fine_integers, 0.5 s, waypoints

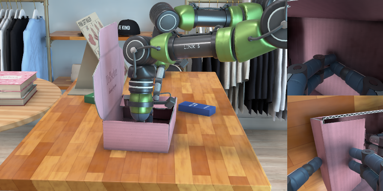R 397 -102 73, 15 41 -90, 8 90 43, 43, tips 0 -30 145, 12 31 147, -12 29 147. L 419 32 15, -5 -49 -87, 10 86 -50, 0, tips 0 1 142, 12 -7 146, -12 -7 147. Base. Camera 370 1125 422, 4 -96 -27, -100 -5 0
39683,-10168,7266,1736,29393,6534,4254,0,-2988,14549,1151,3066,14656,-1151,2886,14712,41856,3151,1465,-1634,-30115,8013,0,0,82,14160,1152,-676,14647,-1151,-698,14683,0,0,0

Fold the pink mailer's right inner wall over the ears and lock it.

39832,-9722,4656,1481,30297,757,4263,0,-2961,14548,1151,2959,14700,-1151,2902,14610,41617,3251,735,-1599,-30112,7816,0,0,-1518,13260,1152,1124,13747,-1151,1402,13683,-3,-4,-1
